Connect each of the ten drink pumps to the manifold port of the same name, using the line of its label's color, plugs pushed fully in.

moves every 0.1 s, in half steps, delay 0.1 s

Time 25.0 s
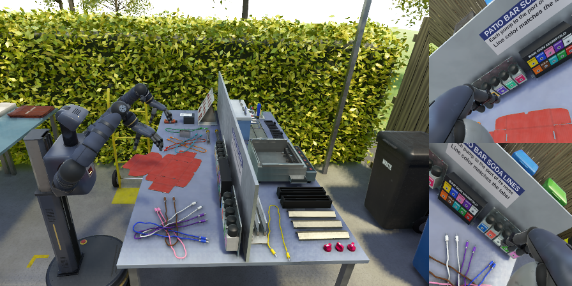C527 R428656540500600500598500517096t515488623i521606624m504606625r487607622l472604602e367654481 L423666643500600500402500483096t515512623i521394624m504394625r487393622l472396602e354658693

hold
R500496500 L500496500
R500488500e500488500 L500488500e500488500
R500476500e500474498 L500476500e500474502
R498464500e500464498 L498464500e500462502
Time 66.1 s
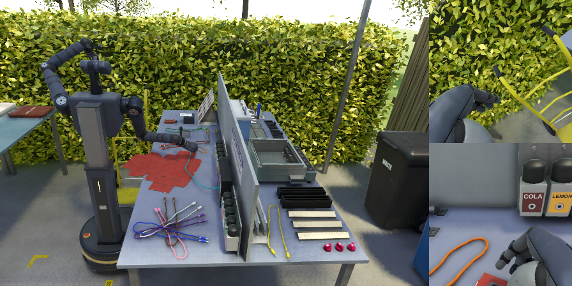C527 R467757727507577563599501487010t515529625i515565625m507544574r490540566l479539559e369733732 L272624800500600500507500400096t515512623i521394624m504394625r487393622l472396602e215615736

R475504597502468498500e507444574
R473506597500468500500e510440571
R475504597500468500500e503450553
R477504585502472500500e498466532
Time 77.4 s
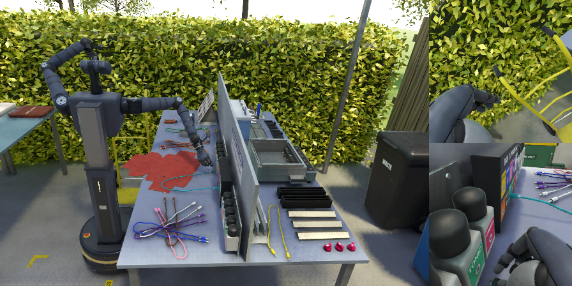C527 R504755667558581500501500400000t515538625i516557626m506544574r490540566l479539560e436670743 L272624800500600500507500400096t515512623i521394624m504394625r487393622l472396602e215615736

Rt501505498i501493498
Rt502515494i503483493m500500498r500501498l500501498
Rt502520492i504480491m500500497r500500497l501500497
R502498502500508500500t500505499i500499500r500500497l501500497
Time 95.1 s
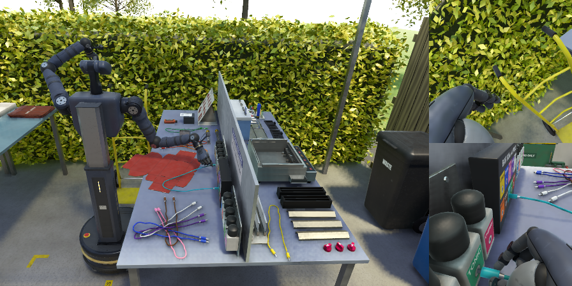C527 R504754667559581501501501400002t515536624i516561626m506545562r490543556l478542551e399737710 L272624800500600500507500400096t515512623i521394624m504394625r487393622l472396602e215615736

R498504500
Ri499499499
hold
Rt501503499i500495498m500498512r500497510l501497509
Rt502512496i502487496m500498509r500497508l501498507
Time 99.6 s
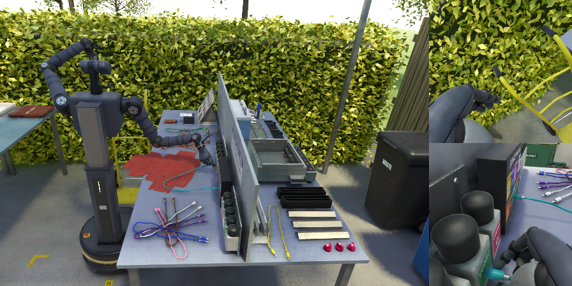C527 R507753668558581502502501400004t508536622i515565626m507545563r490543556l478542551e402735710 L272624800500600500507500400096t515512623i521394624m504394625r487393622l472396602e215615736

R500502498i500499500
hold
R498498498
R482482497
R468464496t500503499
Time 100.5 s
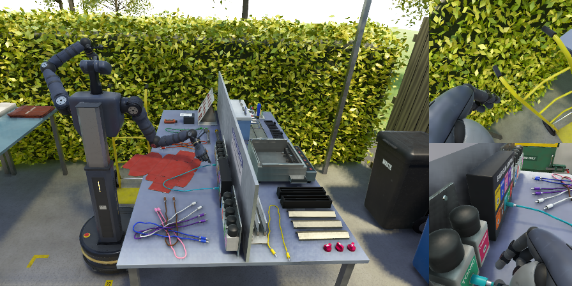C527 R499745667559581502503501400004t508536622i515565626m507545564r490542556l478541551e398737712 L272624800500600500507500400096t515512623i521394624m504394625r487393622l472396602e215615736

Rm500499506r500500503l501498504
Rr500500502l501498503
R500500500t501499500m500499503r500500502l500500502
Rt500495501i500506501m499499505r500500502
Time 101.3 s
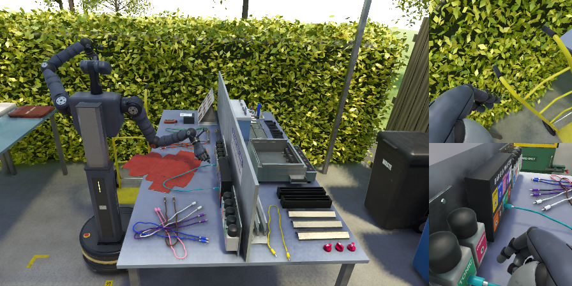C527 R498744667559581502503501400034t514514627i516582628m505545595r490541564l478540557e398737711 L272624800500600500507500400096t515512623i521394624m504394625r487393622l472396602e215615736

Ri505512497m502538509
Rm501519500l501500501
Rr500499500
Rm500506500
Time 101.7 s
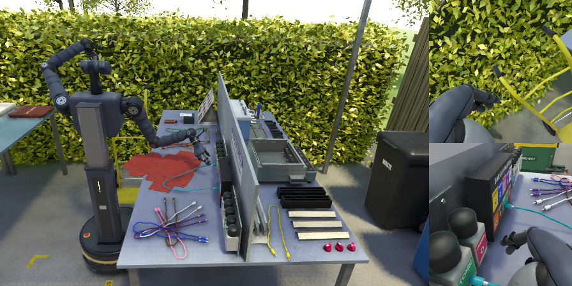C527 R499744667558581502503501400096t515488623i523606624m506600625r490541566l478539559e398737711 L272624800500600500507500400096t515512623i521394624m504394625r487393622l472396602e215615736

R500500502t500508502i500497501m500496500
R498502526500498502500t500517501i500488501m500488500
R495504554499494506500t500516501
R491506578496492511500t500512500i500488500m500488500
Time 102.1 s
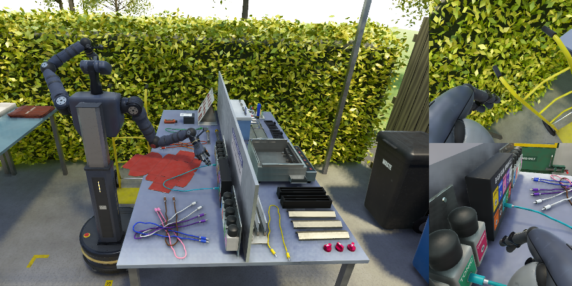C527 R498744669558581503504501400091t515495624i523602625m506601625r490540566l479539560e397737712 L272624800500600500507500400096t515512623i521394624m504394625r487393622l472396602e215615736

R490506594496492513500t500512500i500489500m500488500
R491508598498492514500t500514500i500488500m500488500e488490536
R491508598498490514500t500514500i500488500m500488500
R489508598498490514500t500511500i500488500m500488500
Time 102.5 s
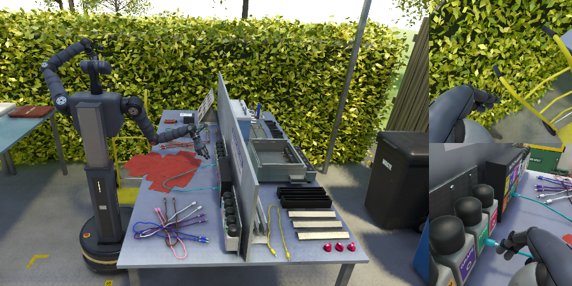C527 R496746689550587504510498400058t515512625i523586626m506585625r490540566l479539560e394735720 L272624800500600500507500400096t515512623i521394624m504394625r487393622l472396602e215615736

R489508600498490512500t500509500i500488500m500488500
R491508600498490512500t500509500i500488500m500488500
R491508600498490514500t500509500i500488500m500488500
R491508600498490514500t500502499i500498499m500498499
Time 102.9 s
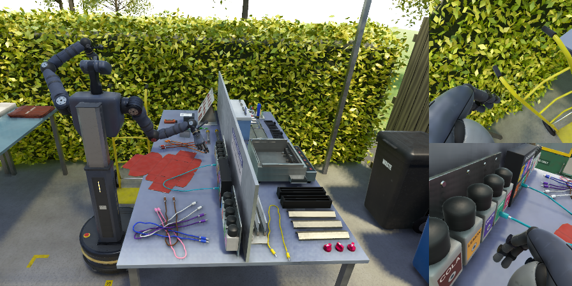C527 R493748711541591505517497402031t515524625i523571626m506570626r490540566l479539560e392731729 L272624800500600500507500400096t515512623i521394624m504394625r487393622l472396602e215615736

R491508600498490514500t501512497i499494499m500494498r500501498l500500498
R491508600498490514500t500503500i500496500m500497500r500500501l500499500e507476532
R491508598498490514500t501509498i500494499m500494499r500500499l500500499
R491508598498490514500t501516494i499490497m500491497r500500498l500500498
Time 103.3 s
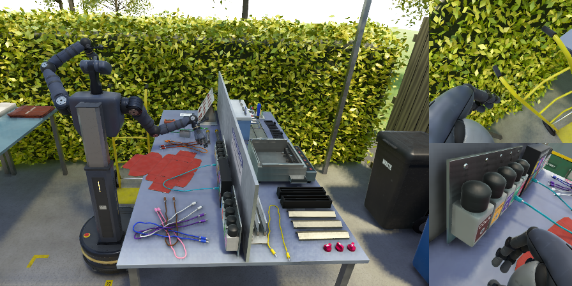C527 R490749730532595505524497403017t516533623i523565625m506564624r490540565l479539559e392726737 L272624800500600500507500400096t515512623i521394624m504394625r487393622l472396602e215615736

R491508600498490512500t500499500i500499500m501500500r500500501l500500501
R489508600498490512500t500504499i500498500m500498499r500500499l500500499
R489508598500490514500t499490504i501505502m500503502r500500502l500500502
R491510598500490514500t500502500i500499500m500497500r500501499l500500499
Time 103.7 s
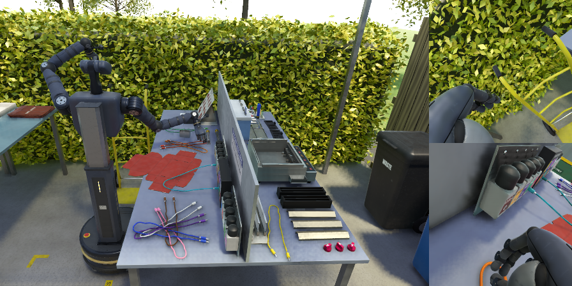C527 R487752755521598504532497405004t516539622i523558624m506559624r490540565l479539559e395719746 L272624800500600500507500400096t515512623i521394624m504394625r487393622l472396602e215615736

R492512594498492514500t499493502i501503501m500503502r500500501l500500501
R494524570498492512500
R497536542499492508500
R499526520501496504500
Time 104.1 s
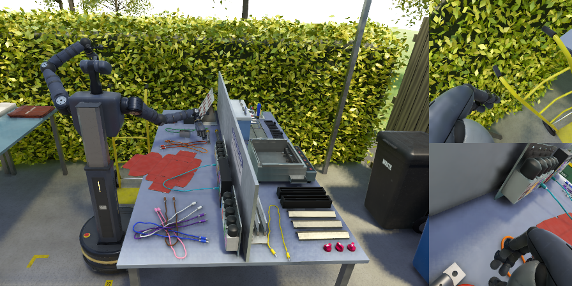C527 R485755775511599503539499408010t515535623i524560625m506560625r490540565l478539559e402708752 L272624800500600500507500400096t515512623i521394624m504394625r487393622l472396602e215615736

R499508506
hold
hold
hold
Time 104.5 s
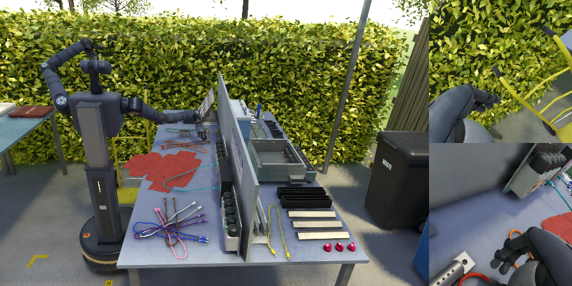C527 R485759777509600504540500408013t515533624i524561625m506561625r490540566l478539559e404707752 L272624800500600500507500400096t515512623i521394624m504394625r487393622l472396602e215615736

hold
R509514497500492502500
R515528496500488502500
R513532496500488500500
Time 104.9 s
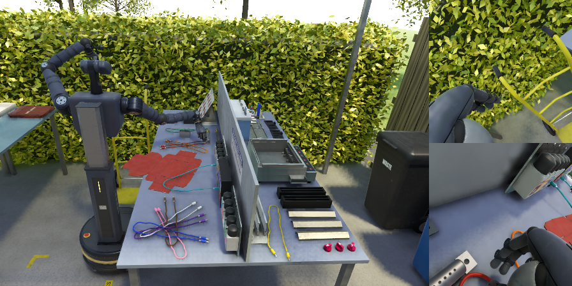C527 R485760777508600504542500409014t515533624i524561625m506561625r490540566l478539559e404707751 L272624800500600500507500400096t515512623i521394624m504394625r487393622l472396602e215615736

R511532498500490500500
R504528499
R500520498
R500510500
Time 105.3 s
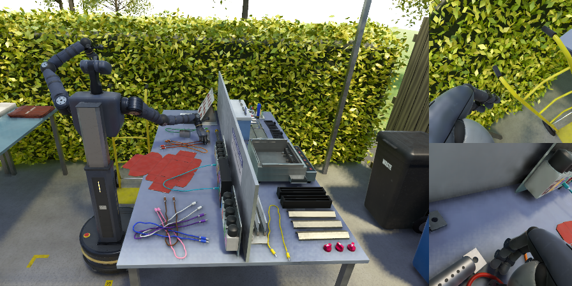C527 R487767777507600504548500412013t515533624i524561625m506561625r490540566l478539559e407708749 L272624800500600500507500400096t515512623i521394624m504394625r487393622l472396602e215615736

hold
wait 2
Rt500504500i500495500m500496500
hold
Ri500495500m500496501
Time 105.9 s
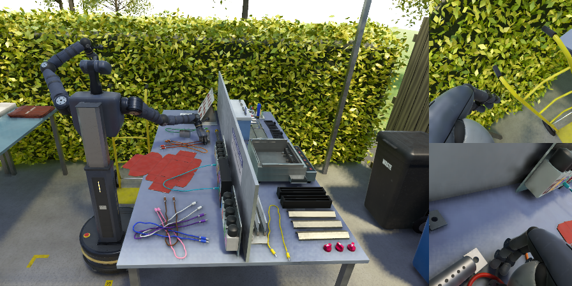C527 R487768777507600504548500412013t515533624i524561625m506560625r490540566l478539559e407708749 L272624800500600500507500400096t515512623i521394624m504394625r487393622l472396602e215615736

R498504500t500503500i500495500m500497501
Rt500503500i500495500m500497501
Rt500503501i500495500m500496501
Rt500504500i499494499m500496500
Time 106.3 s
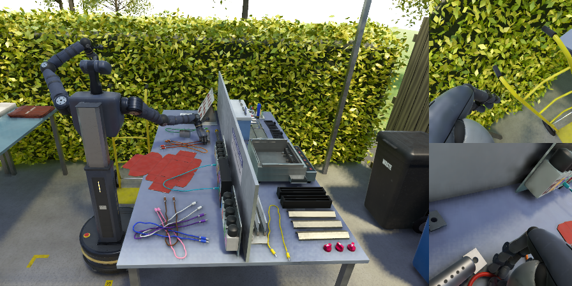C527 R488768776508600504548500412002t515537624i524554626m506555625r490540566l478539559e407708749 L272624800500600500507500400096t515512623i521394624m504394625r487393622l472396602e215615736

Rt500506500i499494499m500495500
Rt500508500m500494500
Rt500503499
Rt500506498m500498499
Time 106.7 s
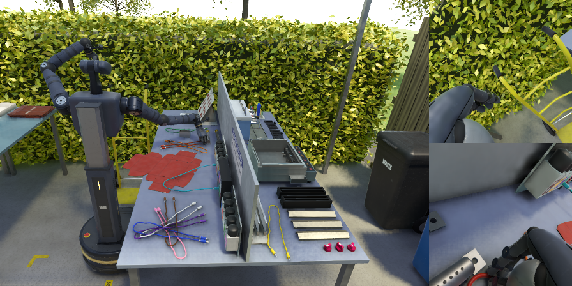C527 R488767776508600504548500412000t515537626i524550626m506552626r490540566l478539559e407708749 L272624799500600500507500400096t515512623i521394624m504394625r487393622l472396602e215615736

Rt501517494i498494497m499493496r500500499l501500499
R497508504t503527490i497490496m499490494r500500497l501500497
Rt504533486i495487494m499486492
Rr500500497
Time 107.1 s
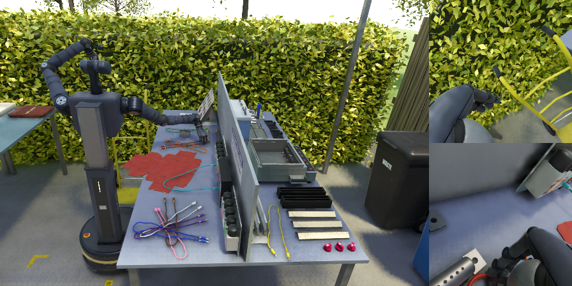C527 R488767776508600504548500412000t515538626i524548625m506551626r490540565l479539558e407708749 L272624800500600500507500400096t515512623i521394624m504394625r487393622l472396602e215615736

Rr500500497l501500498
Ri495493497l501501498
Rm501487493r500500497l500501498
Ri496492496r500500497l500500498
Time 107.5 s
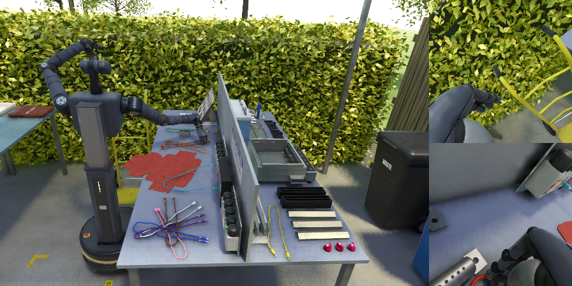C527 R488767777508600504548500412000t513540625i524544623m504551626r491540561l479539556e407708749 L272624800500600500507500400096t515512623i521394624m504394625r487393622l472396602e215615736

Rt505527488i498489495l500500498
Rr499501498l500500498
hold
R498508500t505525488l500501499
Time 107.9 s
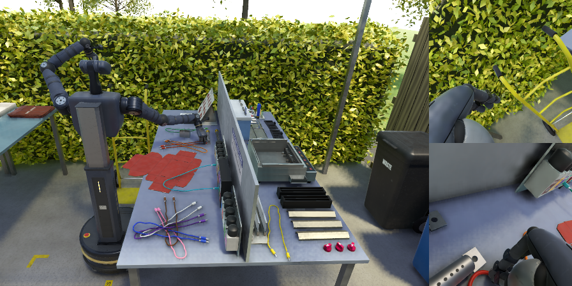C527 R488767777508600505548500412000t513544624i520547624m507551626r491540558l479540553e407708749 L272624799500600500507500400096t515512623i521394624m504394625r487393622l472396602e215615736

R494500501r500501499l500501499
R492488501i501489495
R490474498r500501499l500501499
R488464498r500501499
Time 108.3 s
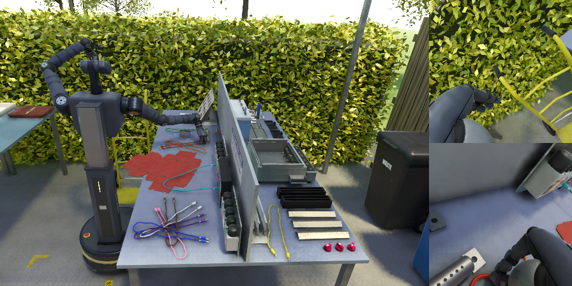C527 R487766777507600504548500412000t510543624i518545624m508551626r490541557l478541552e406708749 L272624800500600500507500400096t515512623i521394624m504394625r487393622l472396602e215615736

R482462497r500502499
R480464497
R488478498t503499500i502504501m498498498r500501500l500500501
Ri502505502m498498499r500499504l501499504
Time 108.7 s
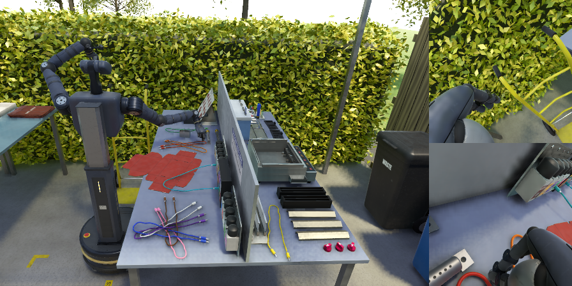C527 R484758776507600504548500412000t512545624i521545624m508552627r490543556l478542551e400710751 L272624800500600500507500400096t515512623i521394624m504394625r487393622l472396602e215615736

Rt503504499i501502501m498496498r500498506l501498505
Rt504513495i499497498m499492495r500500501l501500500
Rt502507498i500498499m499495497r500501497
Rt502502500i500500499m500497499r500501498l500501498
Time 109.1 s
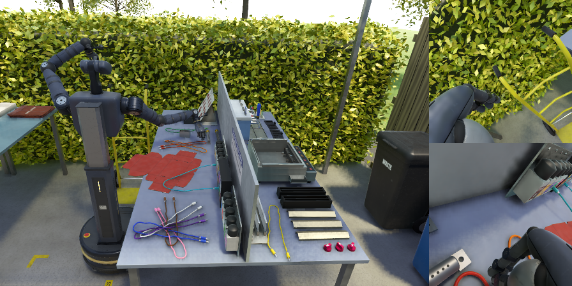C527 R483757776507600504548500412000t513544624i523549625m506552626r490542560l479540555e400710751 L272624800500600500507500400096t515512623i521394624m504394625r487393622l472396602e215615736

Rt502502499m499497499r500499501l500499501
Rr500499503l500499502
Ri500499500l500499502
R498500500t502503499
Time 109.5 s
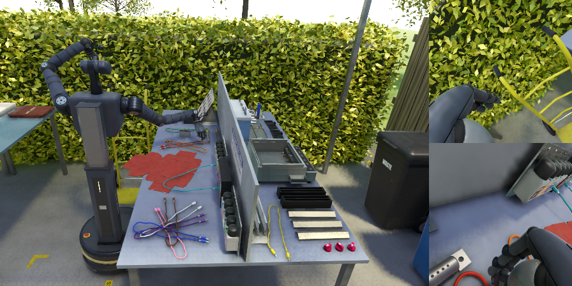C527 R483757776507600504548500412000t514544624i524550625m506553626r490542559l479541553e400710751 L272624800500600500507500400096t515512623i521394624m504394625r487393622l472396602e215615736

R487506496499504504500t502500500i500501501m500499499r500499502l500500502
R471512491500508510500t502494500i501507501m500505499r500499503
R462516487500510514500t501489500i501511501m500509499r500499505l500500503
R458518487500510514500t501489501i501511501m500509500l500500502
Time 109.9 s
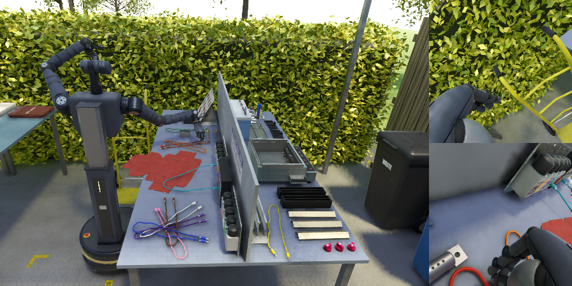C527 R481758775505600504546501411000t514543624i524551626m506553626r490541561l478540555e399711751 L272624800500600500507500400096t515512623i521394624m504394625r487393622l472396602e215615736

R462518487500510514500i500507499
R468520488500510512500t500497500i499502499l500500501
R481520493501506508500m501500500l501499502
R492522497
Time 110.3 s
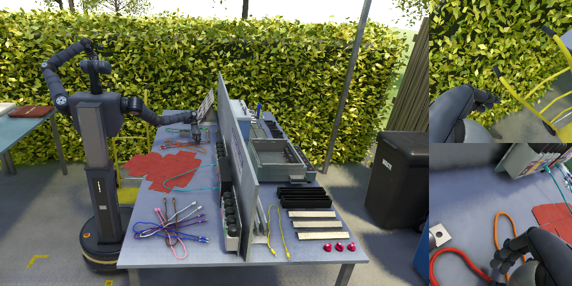C527 R471763772494600504538506408014t515532624i524561625m506562626r490540565l478540558e395712751 L272624800500600500507500400096t515512623i521394624m504394625r487393622l472396602e215615736

R498522500
R500520500
R500512500
hold
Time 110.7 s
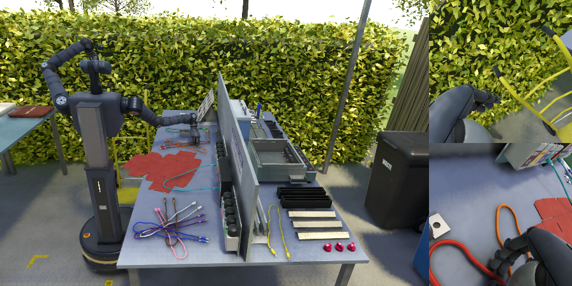C527 R470767772492600504537507407014t515532624i524561625m507562626r490540566l479539560e396713750 L272624800500600500507500400096t515512623i521394624m504394625r487393622l472396602e215615736

hold
hold
Rt500503501i500497501m500494500
hold
Rt500504500i500496500m499494499
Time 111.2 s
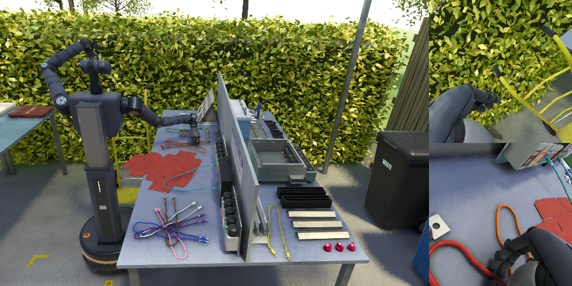C527 R470767772493600504537506407011t515533624i524559625m507559626r490540566l479539560e396713750 L272624800500600500507500400096t515512623i521394624m504394625r487393622l472396602e215615736

Rt500506500i500494500m499494500
Rt500506500i500494500m500494500
Ri500495500
Rt500508499i500493499m500493499
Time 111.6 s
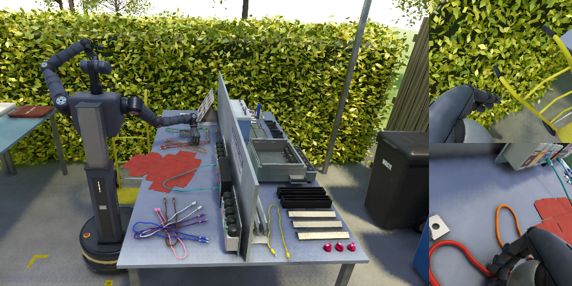C527 R470767772493600504537506407003t515536626i524554626m506553627r490540566l479539560e396713750 L272624800500600500507500400096t515512623i521394624m504394625r487393622l472396602e215615736

Rt500507498i499496499m499496498
Rt500513496i498494498m499493497r500500499l500500499
Rt501520494i497492497m499491495r500500497l500500497
Rt501522493i498490497m499489495
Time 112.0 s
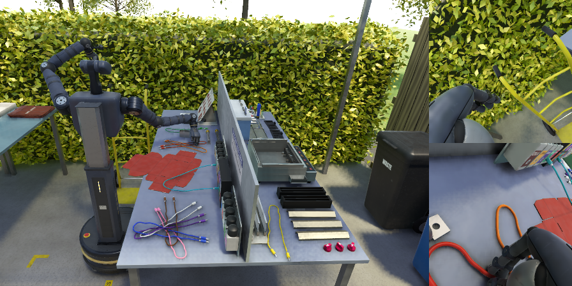C527 R471767772493600504537506407002t515535626i524552626m506553627r490540565l479539559e396713750 L272624800500600500507500400096t515512623i521394624m504394625r487393622l472396602e215615736

Rr500500497
Rr500500497l501501498
Rt501522492l501501498
Rt501523492i497492497r499500497l501501498
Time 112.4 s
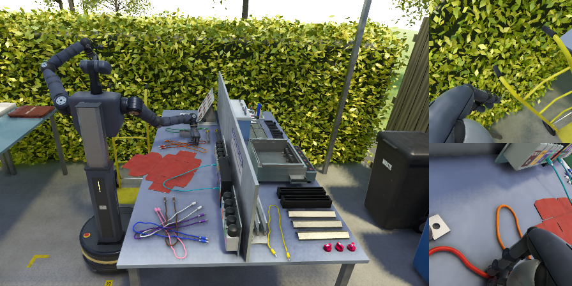C527 R471767772493600504537506407001t515535626i525550626m506552627r491540561l479540556e396713750 L272624800500600500507500400096t515512623i521394624m504394625r487393622l472396602e215615736

R498500502r499500497l500500498
R498486502l500500498
R496464501r500501497l500500498e485492514
R486440498m499489494l500501498
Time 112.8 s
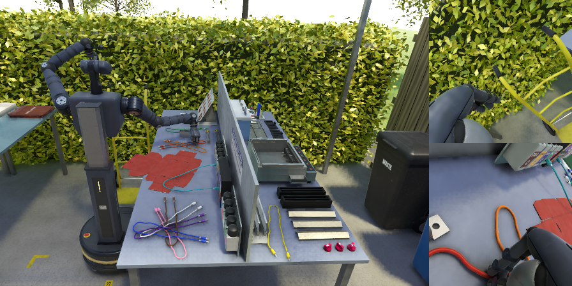C527 R470765772492600504538507408001t515535626i524550626m506552627r490540558l479540553e395713751 L272624800500600500507500400096t515512623i521394624m504394625r487393622l472396602e215615736

R477426492
R475420492r500501499l500501499
R477420494r500502499l500501499
R477422494e476478522
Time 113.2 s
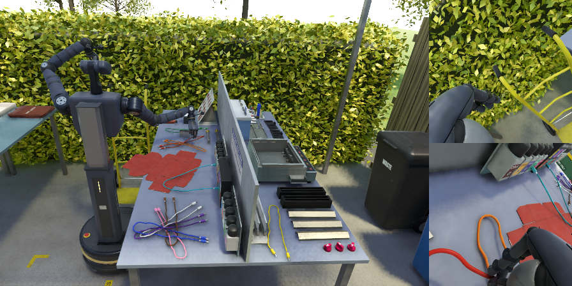C527 R465749771493600504538507408001t515535626i524550626m506552627r490541556l478541551e389712754 L272624800500600500507500400096t515512623i521394624m504394625r487393622l472396602e215615736

R479422492e470464533
R479422492500502500500e469452539
R479420492500502498500e465448539
R477418490499502492500e467458529
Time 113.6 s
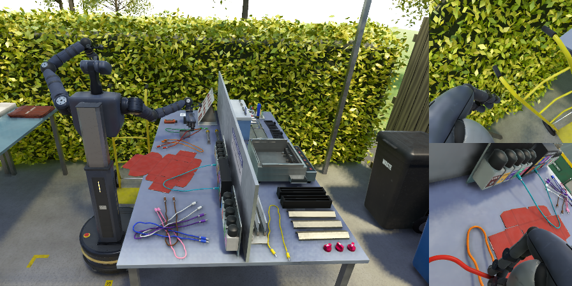C527 R461731769493600505537507407001t515536626i524550626m506552627r490543556l478542551e383705761 L272624800500600500507500400096t515512623i521394624m504394625r487393622l472396602e215615736

R477420490501504484500e463478516
R477424490502506474500e461494505
R477426492503506470500e459502501
R477426492503506472500e465500500
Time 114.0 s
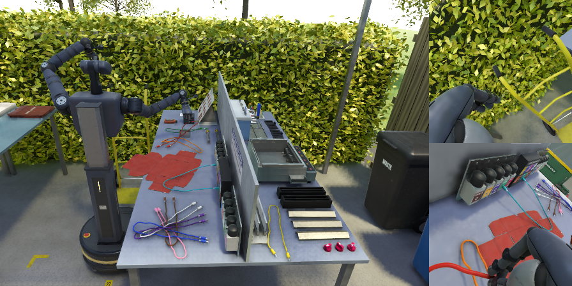C527 R456714767508599507535503406001t515536626i524550626m506552627r490543556l478542551e375699765 L272624800500600500507500400096t515512623i521394624m504394625r487393622l472396602e215615736

R477422490502504476500e473492503
R479420490501502484500
R481424493499502492500
R485432493
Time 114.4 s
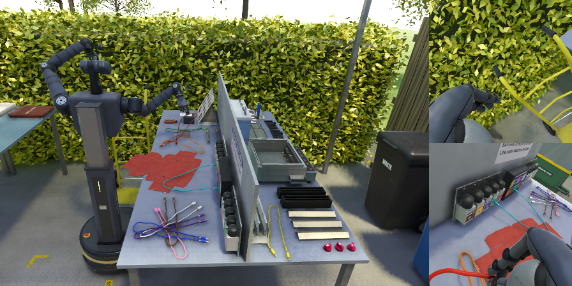C527 R452696765524597508533500405001t515536626i524550626m506552627r490543556l478542551e369697766 L272624800500600500507500400096t515512623i521394624m504394625r487393622l472396602e215615736

R489450494
R494474497
hold
hold
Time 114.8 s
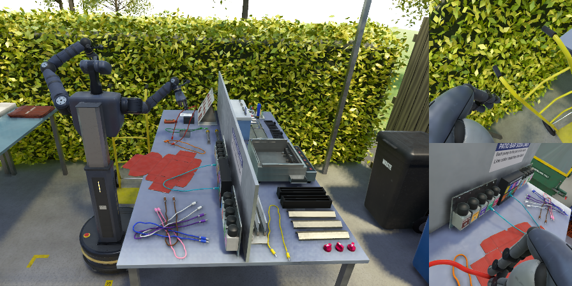C527 R450687764525597508532499405001t515536626i524550626m506552627r490543556l478542551e369691768 L272624800500600500507500400096t515512623i521394624m504394625r487393622l472396602e215615736

hold
hold
hold
hold
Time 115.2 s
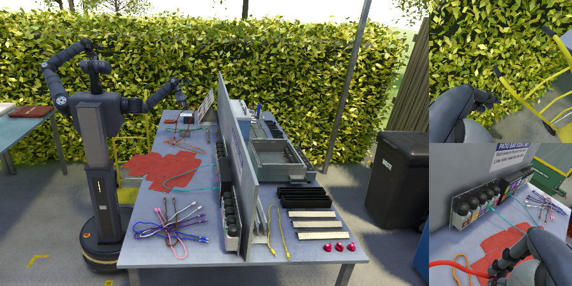C527 R450687764525597508532499405001t515536626i524550626m506552627r490543556l478542551e369691768 L272624800500600500507500400096t515512623i521394624m504394625r487393622l472396602e215615736

hold
hold
hold
hold
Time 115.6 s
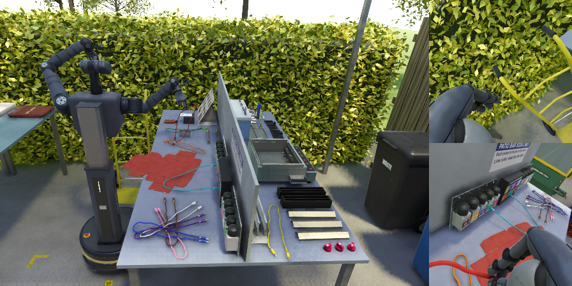C527 R450687764525597508532499405001t515536626i524550626m506552627r490543556l478542551e369691768 L272624800500600500507500400096t515512623i521394624m504394625r487393622l472396602e215615736

hold
hold
hold
hold
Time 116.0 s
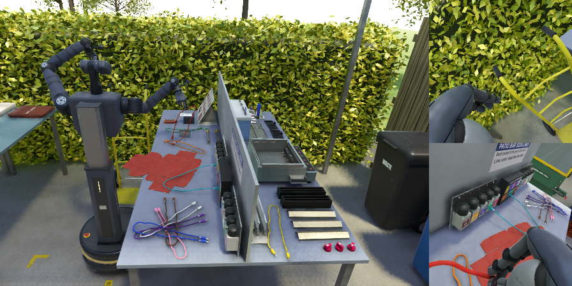C527 R450687764525597508532499405001t515536626i524550626m506552627r490543556l478542551e369691768 L272624800500600500507500400096t515512623i521394624m504394625r487393622l472396602e215615736

hold
hold
hold
hold
